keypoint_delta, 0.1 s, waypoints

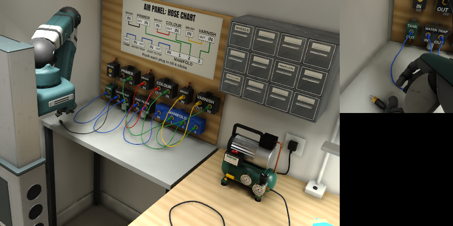R -439 832 1607, -42 82 38, 63 -3 77, 12, tips 17 28 106, 18 66 108, 7 44 74. Camera 897, 4 43 90, 100 -10 0

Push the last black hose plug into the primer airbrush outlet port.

R498530487490487515486489506t500501500i500500500m500500500
